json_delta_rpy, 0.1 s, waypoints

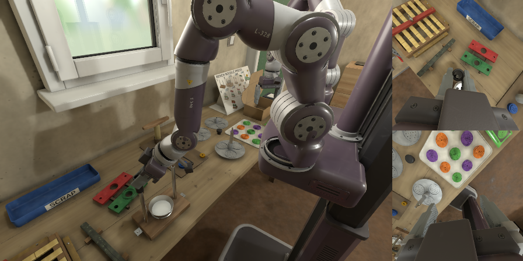R 252 -327 270, 0 1 -100, -73 -68 0, 94. L 408 391 230, 56 32 -76, 50 -87 0, 22. Base. Camera 41 639 666, 46 -71 -53, -83 -56 1

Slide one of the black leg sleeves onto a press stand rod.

{"right": {"position": {"x": 0.2, "y": -0.3, "z": -0.1}, "rotation": {"roll": -0.1, "pitch": 0.0, "yaw": 0.1}}, "left": {"position": {"x": 0.4, "y": 0.4, "z": -55.2}, "rotation": {"roll": 0.4, "pitch": -0.9, "yaw": 0.5}, "grip": 0.00}, "base": {"forward": 0.1, "left": 0.2, "turn_left": 0.0}}
